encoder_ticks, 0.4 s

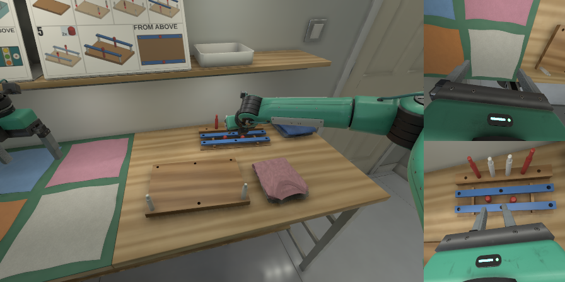R joints 100 37 -108 93 -116 55 -118, 757 -179 96, 61 6 -79, 10 -99 0, 34. L joints 108 68 -90 105 101 -103 39, 528 403 221, 0 0 -100, 1 -100 0, 110. Torso joints 548. Base. Head -7 38. Camera 141 -9 532, 78 -9 -61, -12 -99 0
3188,2467,816,3106,724,2676,709,34,3272,2819,1024,3246,3195,871,2494,110,548,0,0,2048,1971,2477

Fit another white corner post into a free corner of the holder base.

3137,2369,824,2912,736,2648,685,34,3272,2819,1024,3247,3196,871,2495,110,548,0,0,2048,1971,2477
